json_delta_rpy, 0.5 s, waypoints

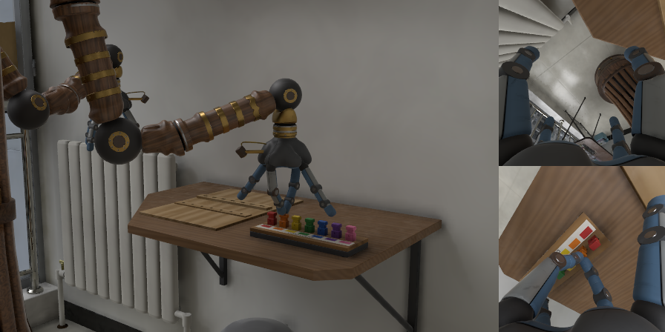R 396 -637 76, 0 0 -100, 99 -17 0, 0, tips 0 -9 180, 138 0 164, 1 6 179, -137 0 166. L 591 85 175, 0 0 -100, 0 -100 0, 195, tips 0 110 179, 110 0 179, 0 -110 179, -110 0 179. Camera -939 -1260 432, 87 47 -17, 48 -88 0

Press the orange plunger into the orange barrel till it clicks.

{"right": {"position": {"x": -1.0, "y": 1.2, "z": -18.5}, "rotation": {"roll": -0.2, "pitch": 0.0, "yaw": -0.1}, "thumb": {"thumb_x": 0.0, "thumb_y": 3.7, "thumb_z": -2.0}, "index": {"index_x": 2.3, "index_y": 0.0, "index_z": -2.1}, "middle": {"middle_x": -1.0, "middle_y": -4.0, "middle_z": -1.4}, "ring": {"ring_x": -4.3, "ring_y": 0.0, "ring_z": -3.8}}, "left": {"position": {"x": 0.1, "y": 1.5, "z": -0.4}}}
